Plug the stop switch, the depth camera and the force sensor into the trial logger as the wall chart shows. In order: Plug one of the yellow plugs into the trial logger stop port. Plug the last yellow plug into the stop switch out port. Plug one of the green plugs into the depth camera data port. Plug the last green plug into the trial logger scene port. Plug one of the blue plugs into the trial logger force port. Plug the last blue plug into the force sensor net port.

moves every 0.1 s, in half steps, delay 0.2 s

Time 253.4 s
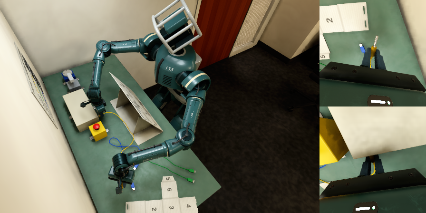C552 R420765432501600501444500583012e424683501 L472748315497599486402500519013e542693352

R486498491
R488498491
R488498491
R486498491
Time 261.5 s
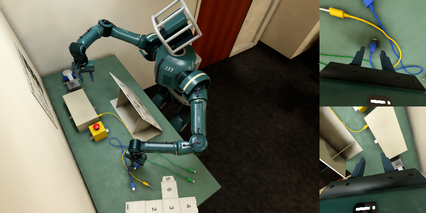C552 R406705450500600500403500476046e425660522 L485767350500600500410500543045e559702350

hold
L500500500500500500496
L502504500
L502508502498500500497
L502510502
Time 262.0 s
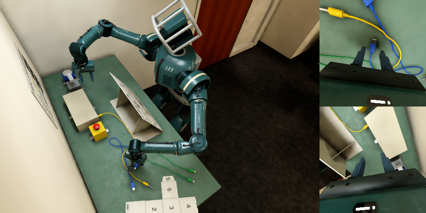C552 R406705450500600500403500476046e425660522 L485767350500600500410500543041e559702350

L502510502
L502510500
L500510500
L500510500
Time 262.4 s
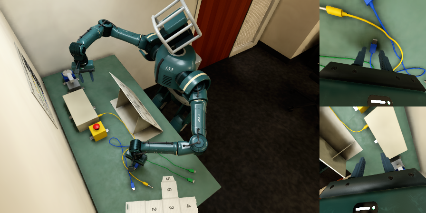C552 R406705450500600500403500476046e425660522 L486769350500600500410500543038e560703351

L500510500500500500503
L500510500
L500510500500500500496
L500508500
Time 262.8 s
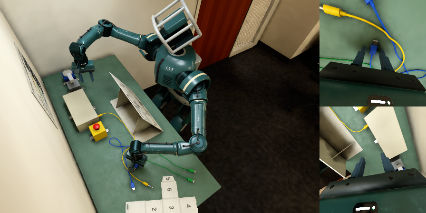C552 R406705450500600500403500476046e425660522 L486771350500600500410500543041e560703351

L500508500e496496499
L500508500
L500510500
L500500500
